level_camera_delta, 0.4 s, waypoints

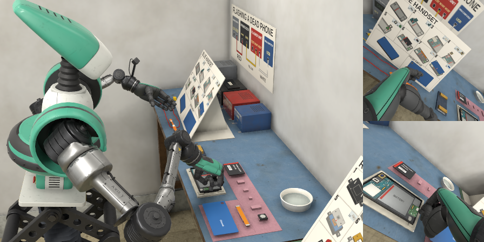R 65 812 1243, 0 100 1, 98 -1 20, 0, tips 21 44 80, 17 48 125, 6 44 75, -10 40 66, -22 39 60. L -101 700 1700, 52 42 -74, -69 -30 -66, 96, tips 15 12 123, 21 -106 124, 4 -106 125, -13 -107 122, -28 -104 102. Base. Camera 842, -2 42 91, 100 4 0

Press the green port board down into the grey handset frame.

R499500504500500500500t500500500i499500500m500500500r500500500l500500500 L500500500t500500500m500500500 B500500500
